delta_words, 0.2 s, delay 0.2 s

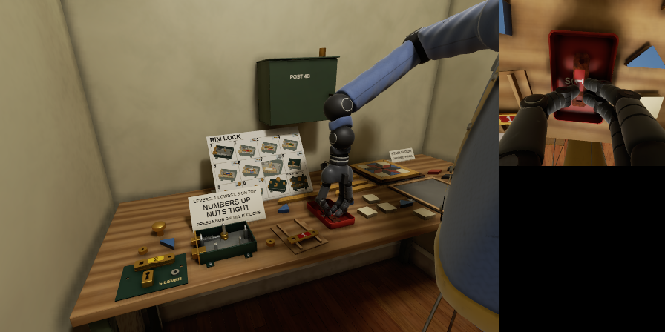R 272 456 770, -5 100 -1, 96 5 28, 6, tips 0 -16 176, 15 13 177, -15 12 178. Base. Camera 484, -2 34 94, 100 5 0

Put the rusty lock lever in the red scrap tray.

R down 2 tipaway 0 open 14t500494501i500508501m500510500 B500500500
